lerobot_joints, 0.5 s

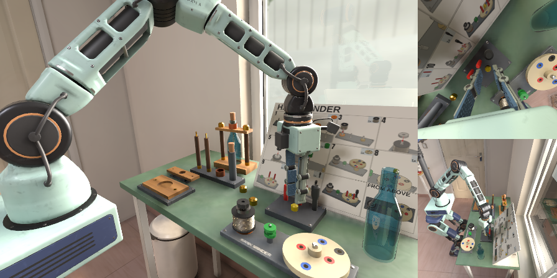R joints 11 44 -34 94 30 51 -17, 471 -306 849, 1 0 -100, -64 -77 -1, 30. Torso joints 311. Base. Camera -71 -485 1157, 73 62 -27, 63 -77 -8
{"j1.pos": 11.4, "j2.pos": 44.2, "j3.pos": -33.6, "j4.pos": 93.6, "j5.pos": 30.4, "j6.pos": 51.0, "j7.pos": -16.9, "grip.pos": 22, "t1.pos": 311.4, "forward.pos": 0.0, "left.pos": 0.0, "turn_left.pos": 0.0}

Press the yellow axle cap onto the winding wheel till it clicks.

{"j1.pos": 12.0, "j2.pos": 45.1, "j3.pos": -32.7, "j4.pos": 94.8, "j5.pos": 31.3, "j6.pos": 48.9, "j7.pos": -17.8, "grip.pos": 22, "t1.pos": 311.3, "forward.pos": 0.0, "left.pos": 0.0, "turn_left.pos": 0.0}
